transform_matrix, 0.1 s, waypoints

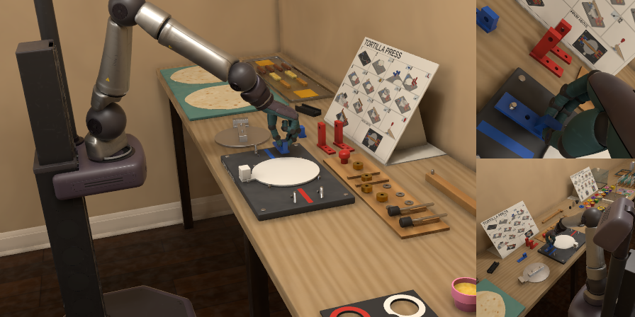R 531 -206 67, 1 -1 -100, 100 6 1, 9, tips 15 36 124, 23 60 125, 6 59 126, -10 43 56, -22 42 51. Base. Camera 34 -1705 682, 22 90 -39, 96 -26 -7
matrix: -0.063 0.998 0.007 0.531 0.998 0.063 -0.007 -0.206 -0.007 0.006 -1.000 0.067; gripper: 0.009; thumb: 0.015 0.036 0.124; index: 0.023 0.060 0.125; middle: 0.006 0.059 0.126; ring: -0.010 0.043 0.056; little: -0.022 0.042 0.051
base: 0.000 0.000 0.000

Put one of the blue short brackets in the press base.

matrix: -0.064 0.998 0.004 0.531 0.998 0.064 -0.004 -0.206 -0.004 0.004 -1.000 0.055; gripper: 0.000; thumb: 0.015 0.053 0.118; index: 0.023 0.053 0.122; middle: 0.005 0.049 0.122; little: -0.021 0.041 0.051
base: 0.000 -0.001 0.001
